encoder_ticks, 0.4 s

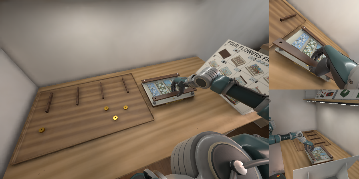R joints 99 126 -105 121 68 -51 23, 302 -517 82, 0 0 -100, 94 -35 0, 24, tips 15 27 124, 24 65 125, 6 66 124, -10 43 56, -22 42 51. Torso joints 637. Base. Head -38 46. Camera 113 -55 559, 55 -42 -72, -61 -79 0
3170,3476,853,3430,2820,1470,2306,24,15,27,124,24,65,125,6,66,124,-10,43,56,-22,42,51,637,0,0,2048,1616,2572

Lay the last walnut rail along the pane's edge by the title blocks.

3167,3480,850,3432,2805,1468,2323,9,16,36,122,23,60,123,6,61,122,-11,42,56,-21,41,51,637,0,0,2048,1617,2572
